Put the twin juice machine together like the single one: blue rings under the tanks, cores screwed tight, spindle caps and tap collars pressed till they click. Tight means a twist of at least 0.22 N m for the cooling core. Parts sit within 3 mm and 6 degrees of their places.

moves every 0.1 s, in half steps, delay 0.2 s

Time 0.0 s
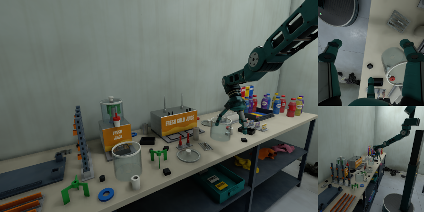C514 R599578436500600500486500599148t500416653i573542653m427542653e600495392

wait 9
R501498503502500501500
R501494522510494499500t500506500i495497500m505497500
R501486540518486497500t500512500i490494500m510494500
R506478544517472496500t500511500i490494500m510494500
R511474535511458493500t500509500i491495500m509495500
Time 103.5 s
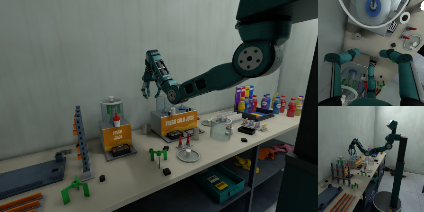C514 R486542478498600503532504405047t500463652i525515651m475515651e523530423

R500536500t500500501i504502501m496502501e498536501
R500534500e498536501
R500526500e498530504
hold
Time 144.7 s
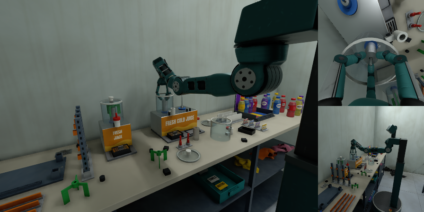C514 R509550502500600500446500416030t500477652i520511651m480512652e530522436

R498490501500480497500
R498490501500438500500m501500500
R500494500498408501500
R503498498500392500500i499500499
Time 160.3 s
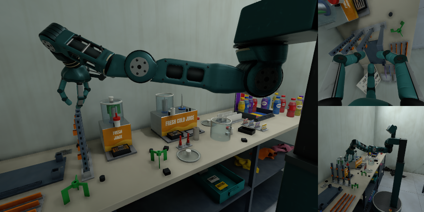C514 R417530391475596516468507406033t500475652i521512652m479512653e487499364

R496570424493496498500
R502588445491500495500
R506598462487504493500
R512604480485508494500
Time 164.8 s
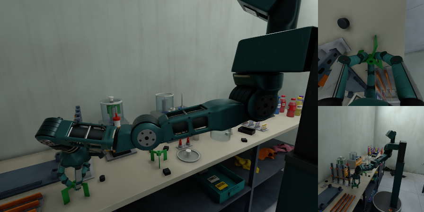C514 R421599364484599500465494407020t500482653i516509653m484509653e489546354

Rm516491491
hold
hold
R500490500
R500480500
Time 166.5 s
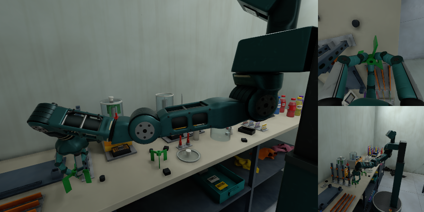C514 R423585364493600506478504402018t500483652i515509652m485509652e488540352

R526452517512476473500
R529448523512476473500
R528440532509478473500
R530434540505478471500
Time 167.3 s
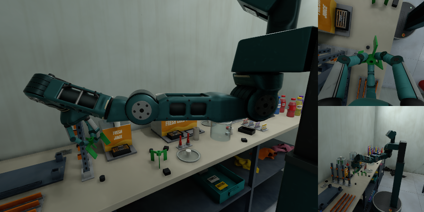C514 R436560378527594520518516403018t500483652i515509652m485509652e487526354

R529440584488494489500
R528444587488496492500
R531450590491498495500
R535454595490498497500
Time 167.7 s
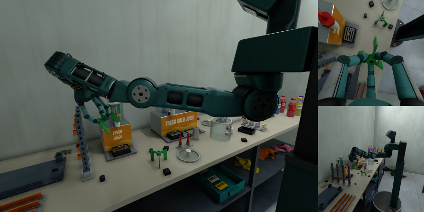C514 R442546396537592515525506403018t500483652i515509652m485509652e487517365

R537462595490500500500
R539464597492502503500
R540470596492502506500
R546472596492502506500
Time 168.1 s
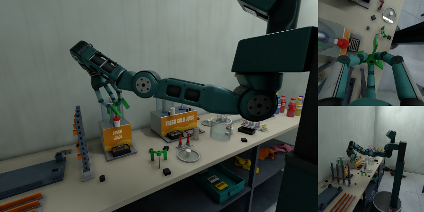C514 R450536416538592508526498403018t500483652i515509652m485509652e490513380

R549474594493504508500
R551476593493504511500
R553480593494502512500
R558480592496502514500
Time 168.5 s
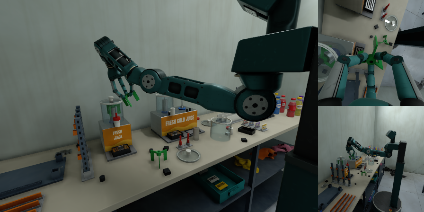C514 R460530437532595502524494403018t500483652i515509652m485509652e495511395

R559482591496502514500
R562484588497502515500
R564484587498502517500
R567486587498502517500
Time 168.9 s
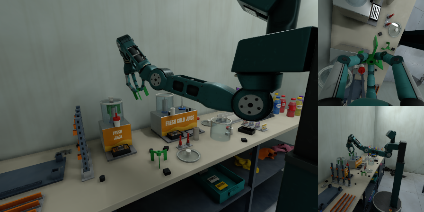C514 R472526458522597497523492403018t500483652i515509652m485509652e503511410

R568488586498502517500
R569490583498502517500
R570492582498502517500
R573494582499502518500
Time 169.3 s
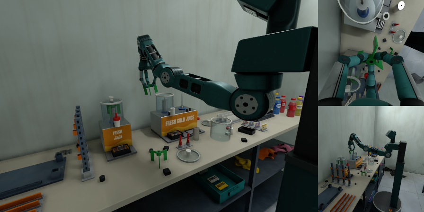C514 R487523477510599495523493403018t500483652i515509652m485509652e516510424

R575500581499502518500
R572506578499502518500
R558516561500502516500
R542526543499502511500
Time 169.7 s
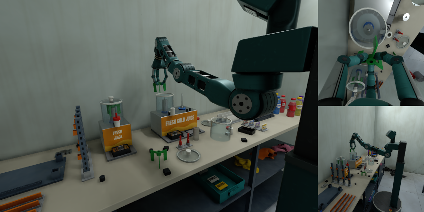C514 R503523494496600494522495403018t500483652i515509652m485509652e531506434

R520520522499500506500
R505508506501500502500
hold
hold
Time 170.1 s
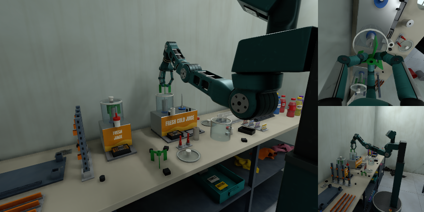C514 R510527503489599493522496402018t500483652i515509652m485509652e541507439

hold
hold
R497506502
R494514502
R496524501
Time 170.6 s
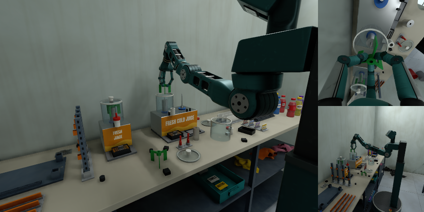C514 R510527502489599494521496402018t500483652i515509652m485509652e541508440

R498534501
R501538502
R500538500
R502538499
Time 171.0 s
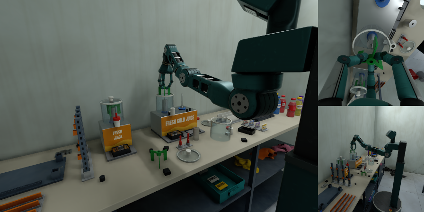C514 R509532503489599494521496402018t500483652i515509652m485509652e540514440

R500536500
R500530500
R500522500
R500524500
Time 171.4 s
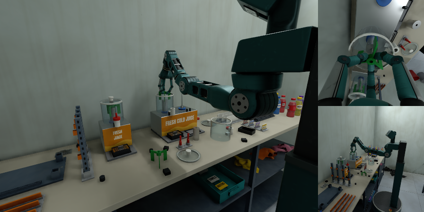C514 R509540503489599494521496402018t500483652i515509652m485509652e539523441

R500528500
R500528500
R500520500
hold
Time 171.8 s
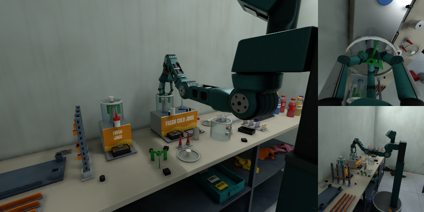C514 R509546503489599494521496402018t500483652i515509652m485509652e539529442

hold
hold
hold
Rt500506498i492495496m508495496
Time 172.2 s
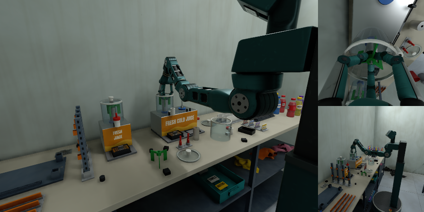C514 R509549503489599494521496402018t500483652i515509652m485509652e539532441

R500500500t500501500i499500500m501500500
Rt500499500i501500500m499500500
Rt500499500i501501500m499501500
Rt500498499i502501499m499501499
Rt500497500i503501500m498501500
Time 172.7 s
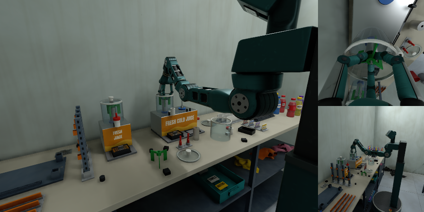C514 R509549503489599494521496402021t500481652i516509652m484510653e539532441

Rt500497500i503502500m498501500
Rt500499500
hold
hold
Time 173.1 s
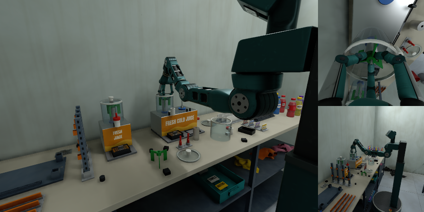C514 R509549503489599494521496402026t500478652i518511652m482511653e539532441

R500478500
R500452500
R502430499t500499500m499501500
R502422499t500498500i501501500m498501500
R500430500
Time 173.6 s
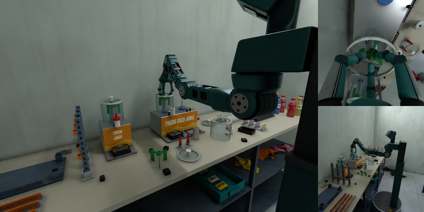C514 R509544503489599494521496402027t500479652i519511652m481511653e539527442

R499450498t500498501
R500474500
Rt500499500
hold
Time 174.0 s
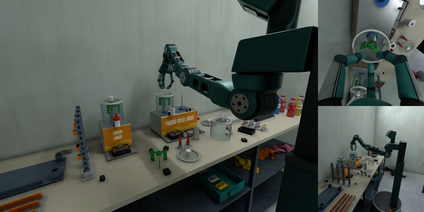C514 R509529503489599493521496402030t500477652i520512652m480512653e540510440

hold
hold
R499500498 B500500494
B500500484
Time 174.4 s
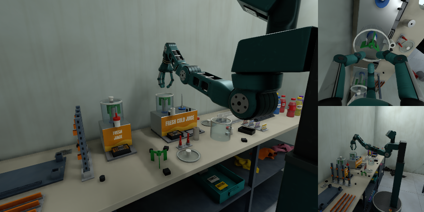C514 R509529503489599494521496402031t500476652i520512652m479512653e540509440

B500500472
R504500502 B500500462
B500500452
R504500502 B499500444
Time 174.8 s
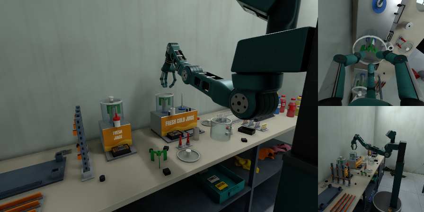C514 R516529506489599494517496402031t500476652i520512652m479512653e544509441

B499500437
R503498500 B500500430
B500500426
B500500424
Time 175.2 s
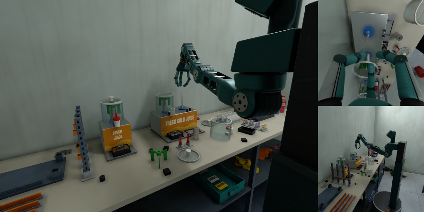C514 R544529514488599496501496400031t500476652i520512652m479512653e561509446

B499500422
B499500423
B500500425
B500500429
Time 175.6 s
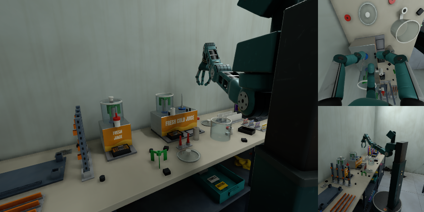C514 R585529518487599499478496403031t500476652i520512652m479512653e585509448

B500500434
B499500442
B500500450
B500500459
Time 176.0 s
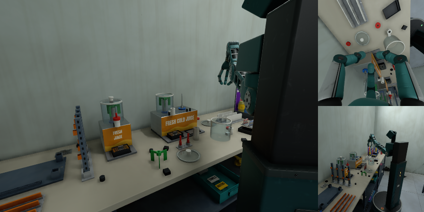C514 R623529513487599502457496410031t500476652i520512652m479512653e608509445

R496500501 B500500469
B500500480
B500500491
R496500500
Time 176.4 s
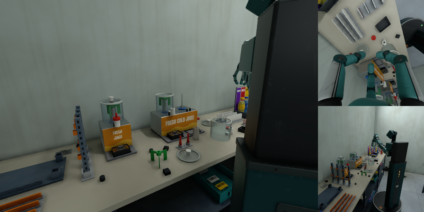C514 R644529507487599503445496416031t500476652i521512652m479512653e621509440

hold
hold
hold
hold
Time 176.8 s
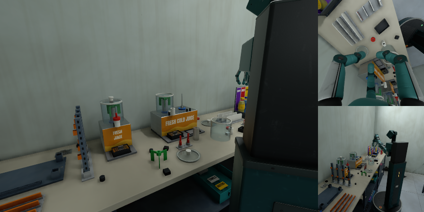C514 R646529506488599504444496417031t500476652i520512652m479512653e622510440

R502506496498510500500
R503514494496520500500
R501536490496528498500
R501558486496532498500
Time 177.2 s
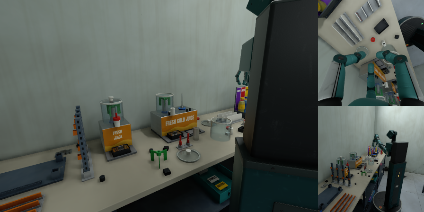C514 R646530505488599503440495420031t500476652i520512652m479512653e622510440

R501570484496534498500
R500570480496534498500
R498570478498534498500
R498570478498534498500
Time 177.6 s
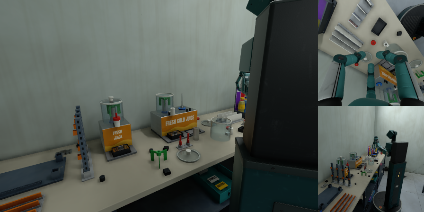C514 R647542502491599504422495437031t500476652i520512652m479512653e620525443

R498572476498534498500
R500570476496534496500
R500572478496534496500
R498574478498534498500
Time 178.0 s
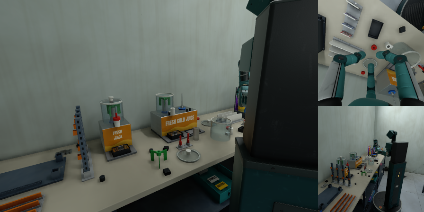C514 R647558497494600505408496460031t500476652i520512652m479512653e618543442

R498574478498534498500
R500572478496534496500
R498572478496534496500
R498574478498534498500
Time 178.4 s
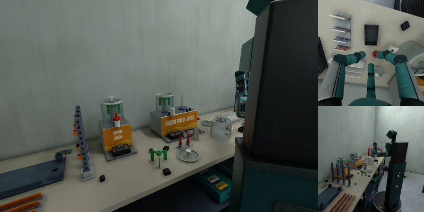C514 R647574492497600505401498485031t500476652i520512652m479512653e615557439

R498574476498534498500
R498574476498534498500
R496568480498526498500
R495556486498518500500
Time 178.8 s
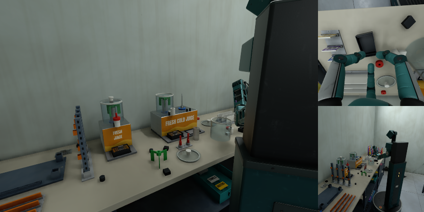C514 R646590487501600504401500512031t500476652i520512652m479512653e612568435

R497530492
hold
R500500500
hold
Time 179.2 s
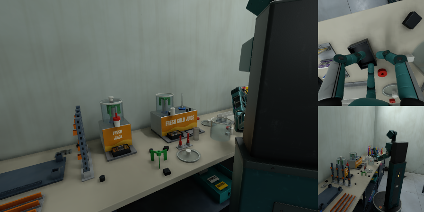C514 R646600484501600503403501523031t500476652i520512652m479512653e610575431

R500502500498500500500
R500514500
R500526502498502502500
R498534502496502504500
R498532502496500502500
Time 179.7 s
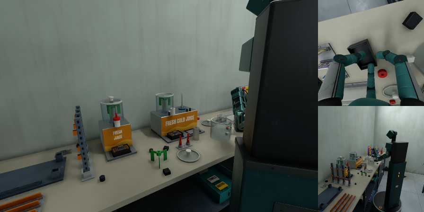C514 R646601484502600502403501523031t500476652i520512652m479512653e610575431

R498520500
hold
hold
Rt500502500i499499500m503499500
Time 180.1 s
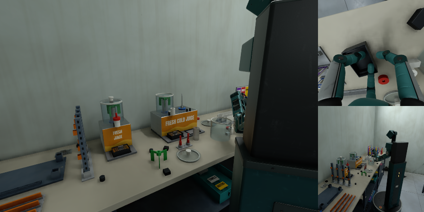C514 R645607484500600500403500523031t500476652i520512652m479512653e610576431

Rt500505500i497498500m504497500
hold
Rt500505500i497498500m505497500
Rt500505500i497498500m505497500
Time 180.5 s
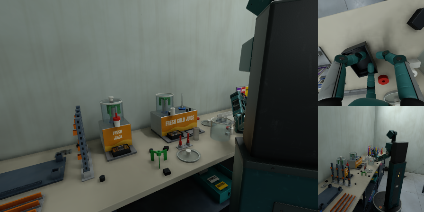C514 R645607484500600500403500523026t500479652i519511652m482510653e610576431

Ri497498500
Rt500505500i496498500m505497499
Rt500505500i496498500m505497499
Ri496498500m505497500
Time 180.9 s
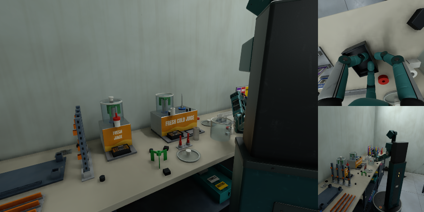C514 R645607484500600500403500523016t500484652i515509652m487508653e610576431

Rt500505500i496498500m504498500
Rt500505500i496498500m504498500
Rt500505500i501500500m505497500
Ri499499500m503498500
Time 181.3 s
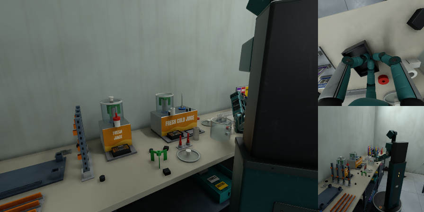C514 R645607484500600500403500523005t500490652i512507653m492505653e610576431

Rt500505497i492495496m508496495
Rt500510493i485491491m514492489
hold
Rt500510495i486492492m514492491
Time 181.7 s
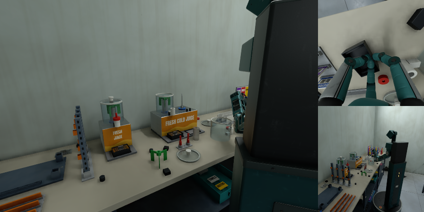C514 R645607484500600500403500523002t500493652i511506653m493504653e610576431

Rt500510495i486492492m514492491
Rm515492491
Rt500511494i485491491m515491490
hold
R500496502i484491491m516491490
R495472506504496498500t500512493i484491490m516491489
